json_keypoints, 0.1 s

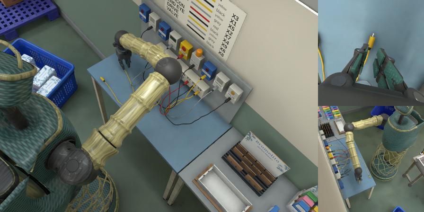R 746 126 909, 1 0 -100, 90 -43 1, 24. Base. Camera -40 -596 2272, 43 24 -87, 58 -81 6
{"arm": {"points": [745.2, 125.8, 1028.7, 726.6, 134.8, 908.5, 766.0, 116.3, 908.9]}, "base": [0.0, 0.0, 0.000]}

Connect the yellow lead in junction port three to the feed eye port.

{"arm": {"points": [741.6, 127.5, 1006.7, 723.0, 136.3, 886.5, 762.5, 118.1, 886.9]}}
